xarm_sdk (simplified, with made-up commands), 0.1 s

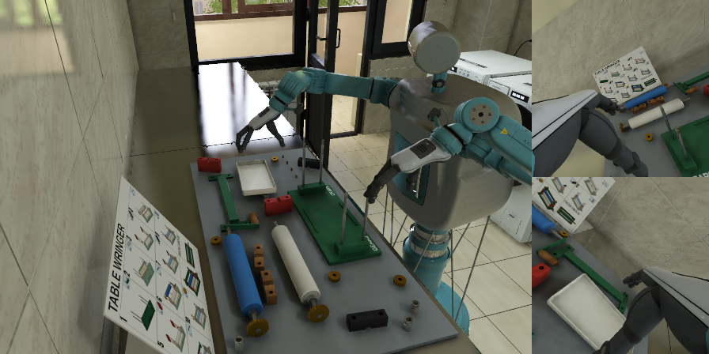R 620 -133 156, 0 0 -100, 100 -6 0, 96, tips 16 -24 116, 21 116 119, 4 118 118. L 450 363 257, 18 -21 -96, -97 -21 -13, 96, tips 15 12 123, 21 -106 124, 4 -106 125. Base. Camera 884 992 713, -21 -84 -50, -97 25 -2
right.set_servo_cartesian([619.9, -132.9, 155.9, -179.9, 0.0, 86.5])
right.set_gripper_position(850)
right.move_thumb(15.5, -24.2, 116.3)
right.move_index(21.2, 116.2, 119.5)
right.move_middle(3.9, 117.9, 118.2)
left.set_servo_cartesian([450.3, 362.8, 256.9, -172.1, -14.0, -80.0])
left.set_gripper_position(850)
left.move_thumb(15.2, 12.0, 123.1)
left.move_index(21.2, -105.7, 124.2)
left.move_middle(4.1, -106.2, 125.3)
base.move(0.0, 0.0, 0.0)

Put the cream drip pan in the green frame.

right.set_servo_cartesian([633.0, -151.6, 111.9, -179.9, 0.0, 85.0])
right.set_gripper_position(848)
right.move_thumb(15.3, -24.2, 116.6)
right.move_index(21.1, 120.7, 115.8)
right.move_middle(3.9, 118.0, 118.1)
left.set_servo_cartesian([450.2, 362.9, 256.8, -172.1, -14.0, -79.9])
